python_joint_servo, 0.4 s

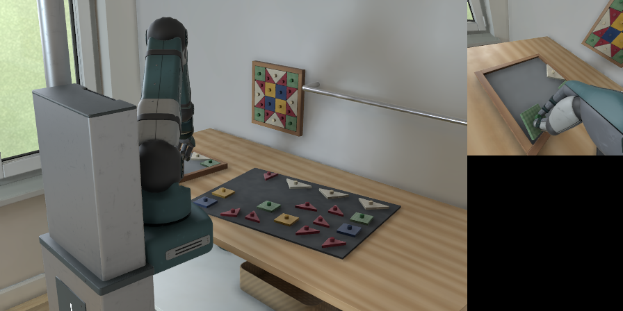R joints -49 41 99 11 36, 437 477 48, -29 21 -93, 92 33 -21, 1, tips 16 33 125, 16 55 126, 7 44 68. Torso joints 572. Base. Camera -555 -965 710, 61 71 -34, 76 -65 0
arm.servo_j([-0.848, 0.714, 1.722, 0.196, 0.635])
arm.gripper.move(0.001)
arm.move_thumb(0.016, 0.033, 0.125)
arm.move_index(0.016, 0.055, 0.126)
arm.move_middle(0.007, 0.044, 0.068)
torso.move(0.572)
base.move(0.000, 0.000, 0.000)

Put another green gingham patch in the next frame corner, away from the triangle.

arm.servo_j([-0.846, 0.717, 1.737, 0.179, 0.635])
arm.gripper.move(0.000)
arm.move_thumb(0.016, 0.038, 0.124)
arm.move_index(0.017, 0.050, 0.124)
